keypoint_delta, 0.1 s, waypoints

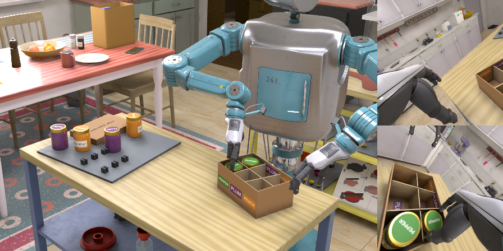R 152 746 1421, -1 100 1, -26 0 -97, 38, tips 15 10 125, 15 83 126, 6 45 63. L 326 682 1169, -22 96 15, 83 11 54, 84, tips 15 3 124, 21 -96 125, 4 -96 125. Base. Camera 854, 0 40 92, 100 -1 0

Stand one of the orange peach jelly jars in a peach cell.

R499479499502499505501499496t500500500i500500500m500500504 L500499499497500498505501503t500500500i500501500m500500500 B500500500
